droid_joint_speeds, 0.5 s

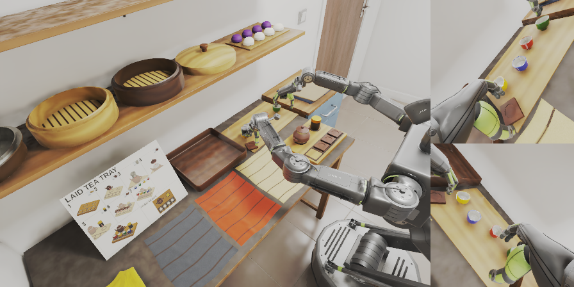R joints 92 28 -70 59 72 -72 14, 682 -191 128, 0 1 -100, 97 26 1, 70, tips 15 4 124, 24 89 125, 6 90 125, -10 40 66, -22 39 59. L joints 92 16 -85 48 84 -59 6, 695 89 65, -1 0 -100, -89 45 1, 68, tips 15 -5 124, 24 -89 126, 7 -89 125, -10 -40 66, -21 -39 59. Torso joints 242. Base. Camera 95 903 939, 56 -51 -66, -73 -67 -11

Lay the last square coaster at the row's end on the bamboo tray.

[0.00, 0.00, 0.00, 0.00, 0.00, 0.00, 0.00, 0.27, 0.000, 0.000, 0.000, 0.000, 0.000, 0.000, 0.000, 0.000, 0.000, 0.000, 0.000, 0.000, 0.000, 0.000, 0.000, -0.03, -0.02, 0.01, -0.05, 0.00, 0.02, -0.04, 0.34, 0.000, -0.012, 0.000, 0.000, 0.003, 0.000, 0.000, 0.006, 0.000, 0.000, 0.000, -0.003, 0.000, 0.000, 0.000, 0.000, 0.000, 0.000, 0.000]
